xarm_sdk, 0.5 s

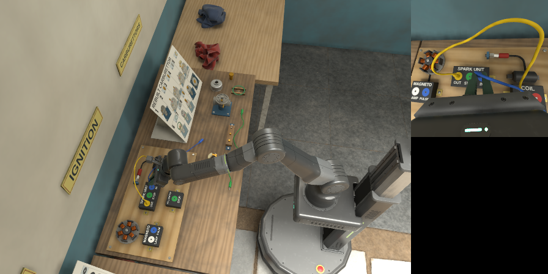R 830 116 111, 58 13 -80, 13 -99 -7, 11. Base. Camera 454 674 1420, 12 -53 -84, -98 -18 -3
arm.set_servo_cartesian([829.6, 115.6, 111.5, -175.3, -36.1, 4.9])
arm.set_gripper_position(84)
base.move(0.0, 0.0, 0.0)

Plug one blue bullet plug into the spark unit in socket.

arm.set_servo_cartesian([831.7, 114.9, 102.8, -180.3, -34.7, 10.2])
arm.set_gripper_position(0)
base.move(0.0, -0.2, 0.0)
